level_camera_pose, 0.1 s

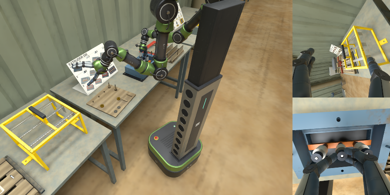R -21 875 1501, 3 100 5, 51 -6 86, 15, tips 0 -17 144, 12 15 146, -12 16 146. L -369 600 829, -91 34 -24, 33 94 9, 126, tips 0 75 145, 12 -74 147, -12 -74 147. Base. Camera 1846, 1 68 73, 100 -1 0
R495719625503600505551494586015t500500500i500500500m500500500 L408650457409534476533594509126t500500500i500500500m500500500 B500500500

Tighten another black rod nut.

R495719625505600502591495540000t500511496i500492497m500494498
